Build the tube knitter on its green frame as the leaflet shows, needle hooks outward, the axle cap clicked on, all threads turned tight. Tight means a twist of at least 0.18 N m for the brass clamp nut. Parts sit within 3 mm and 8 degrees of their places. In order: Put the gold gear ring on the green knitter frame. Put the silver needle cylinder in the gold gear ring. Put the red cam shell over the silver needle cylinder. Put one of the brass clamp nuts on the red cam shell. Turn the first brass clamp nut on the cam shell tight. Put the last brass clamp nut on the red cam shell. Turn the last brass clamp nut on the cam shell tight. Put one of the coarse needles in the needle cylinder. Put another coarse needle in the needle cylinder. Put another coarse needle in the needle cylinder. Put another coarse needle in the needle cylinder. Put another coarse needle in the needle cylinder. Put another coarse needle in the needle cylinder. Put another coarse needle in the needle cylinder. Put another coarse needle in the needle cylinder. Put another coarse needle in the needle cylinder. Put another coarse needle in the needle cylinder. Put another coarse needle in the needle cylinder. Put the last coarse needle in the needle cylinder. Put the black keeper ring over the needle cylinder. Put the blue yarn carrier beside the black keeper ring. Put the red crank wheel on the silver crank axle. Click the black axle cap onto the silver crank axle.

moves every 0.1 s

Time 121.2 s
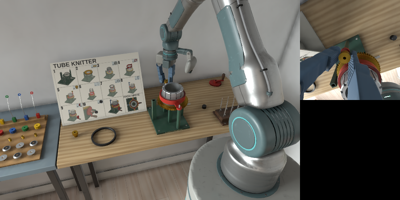C537 R519648477499600501583501444023e544521409

R496498495499560500500
R496498496499560500500
R495498497499559500500
R495498498500559500500
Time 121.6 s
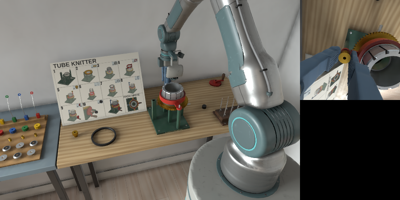C537 R517648475500600501511501401023e543521408

R495498499500559500500
R495498501499560500500
R496498502500560500500
R497498503500559500500
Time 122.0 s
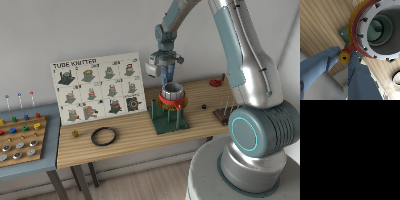C537 R515649476500600500431501428023e541522409

R498498503500557500500
R499498503500549500500
R499498502500537500510
R499498500500521500500
